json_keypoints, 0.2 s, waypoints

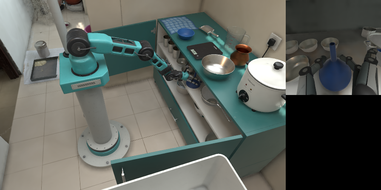R 788 0 88, 95 0 -31, 0 -100 0, 31, tips 0 -24 122, 19 82 112, 0 21 123, -19 82 112. Camera 92 -972 1093, 19 65 -73, 96 -29 -1
{"arm": {"points": [673.7, -0.1, 124.8, 787.9, 26.0, 88.3, 788.1, -25.1, 88.1], "thumb": [0.0, -24.4, 121.8], "index": [19.3, 82.1, 112.0], "middle": [0.0, 21.5, 123.3], "ring": [-19.3, 82.1, 112.0]}}

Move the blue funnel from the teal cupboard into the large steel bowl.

{"arm": {"points": [680.2, 0.5, 123.2, 794.3, 22.0, 86.1, 794.4, -20.8, 86.3], "thumb": [0.0, -19.9, 120.5], "index": [19.3, 86.0, 108.1], "middle": [0.0, 14.4, 121.7], "ring": [-19.3, 86.0, 108.1]}}
